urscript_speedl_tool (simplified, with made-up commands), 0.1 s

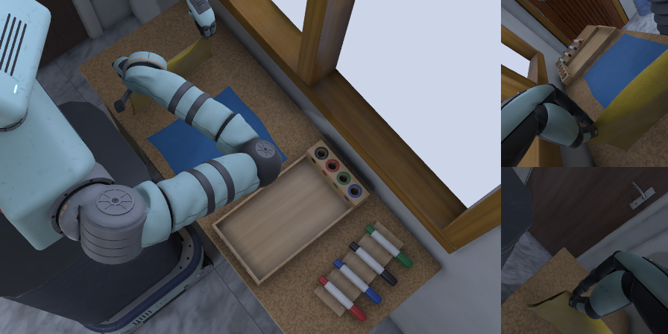R -275 1200 622, 0 100 0, -62 0 79, 0, tips 13 29 104, 15 41 104, 5 38 52. L -108 1199 753, 0 100 0, -62 0 78, 0, tips 13 -34 103, 14 -46 105, 5 -38 53. Base. Camera 1352, 0 94 33, 100 0 0

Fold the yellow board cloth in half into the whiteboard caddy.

right: speedl(in_tool([0.000, 0.009, 0.001, 0.02, 0.00, 0.00]), a=5)
right: rq_move(255)
right: set_thumb([0.000, 0.000, 0.000])
right: set_index([0.000, 0.000, 0.000])
right: set_middle([0.000, 0.000, 0.000])
left: speedl(in_tool([0.000, 0.008, 0.001, 0.02, 0.00, 0.00]), a=5)
left: rq_move(255)
left: set_thumb([0.000, 0.000, 0.000])
left: set_index([0.000, 0.000, 0.000])
left: set_middle([0.000, 0.000, 0.000])
set_base([0.000, -0.098, 0.00])
